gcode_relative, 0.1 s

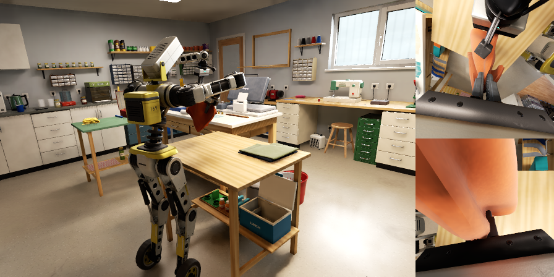R 465 -39 264, 0 53 -85, 100 0 0, 8. L 469 12 441, 0 24 -97, -100 0 0, 7. Base. Camera -924 -1046 549, 78 57 -27, 58 -82 -5

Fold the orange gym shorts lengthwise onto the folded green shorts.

T1 G91 G1 X-0.1 Y-7.4 Z-0.8 A-2.2 B0.1 C-0.1 S7.2
T2 G91 G1 X-0.7 Y-0.1 Z-4.1 A-1.7 B0.2 C0.0 S5.6
